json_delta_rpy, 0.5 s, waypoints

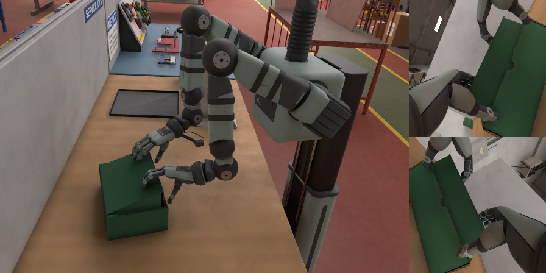R 482 -42 111, 50 6 -86, 75 47 47, 75, tips 13 -4 105, 17 84 105, 3 83 105, -11 84 102. L 475 116 107, 60 1 -80, -74 38 -55, 75, tips 13 4 105, 17 -84 105, 3 -83 105, -11 -83 102. Base. Camera 606 914 747, -26 -83 -49, -96 27 7

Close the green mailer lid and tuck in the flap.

{"right": {"position": {"x": -5.3, "y": 0.6, "z": -24.1}, "rotation": {"roll": 0.0, "pitch": 4.5, "yaw": 0.9}, "grip": 0.92, "thumb": {"thumb_x": -0.2, "thumb_y": 0.0, "thumb_z": 0.0}, "index": {"index_x": 0.1, "index_y": -1.7, "index_z": 0.2}, "middle": {"middle_x": 0.1, "middle_y": -0.4, "middle_z": -0.1}, "ring": {"ring_x": 0.1, "ring_y": -0.7, "ring_z": 0.7}}, "left": {"position": {"x": -4.5, "y": -0.1, "z": -26.4}, "rotation": {"roll": 0.0, "pitch": 0.1, "yaw": 0.0}, "grip": 0.92, "thumb": {"thumb_x": 0.4, "thumb_y": -0.8, "thumb_z": 0.0}, "index": {"index_x": 1.2, "index_y": 2.2, "index_z": 0.0}, "middle": {"middle_x": 0.0, "middle_y": 0.2, "middle_z": 0.0}, "ring": {"ring_x": 0.1, "ring_y": -0.2, "ring_z": 0.0}}, "base": {"forward": -0.1, "left": -0.1, "turn_left": 0.0}}
